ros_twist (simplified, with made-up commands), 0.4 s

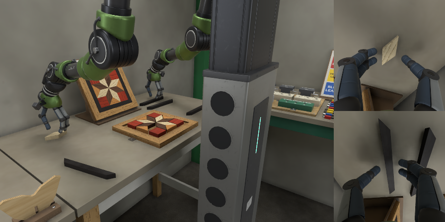R 546 -385 41, 0 0 -100, -100 1 0, 40, tips 0 -29 145, 12 28 147, -12 28 147. L 552 223 43, 0 0 -100, 94 33 0, 54, tips 0 36 145, 12 -35 147, -12 -35 147. Base. Camera -352 642 426, 58 -74 -34, -79 -61 -1

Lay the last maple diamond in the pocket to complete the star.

right_twist: {linear: {x: 0.000, y: 0.000, z: 0.000}, angular: {x: 0.00, y: 0.00, z: 0.00}}
right_gripper: {position: 0.041}
right_thumb: {thumb_x: 0.000, thumb_y: 0.000, thumb_z: 0.000}
right_index: {index_x: 0.000, index_y: 0.000, index_z: 0.000}
right_middle: {middle_x: 0.000, middle_y: 0.000, middle_z: 0.000}
left_twist: {linear: {x: 0.000, y: -0.003, z: -0.015}, angular: {x: 0.00, y: 0.00, z: 0.00}}
left_gripper: {position: 0.048}
left_thumb: {thumb_x: 0.000, thumb_y: -0.007, thumb_z: 0.000}
left_index: {index_x: 0.000, index_y: 0.011, index_z: -0.001}
left_middle: {middle_x: 0.000, middle_y: 0.010, middle_z: -0.001}
cmd_vel: {linear: {x: 0.000, y: 0.000}, angular: {z: 0.000}}
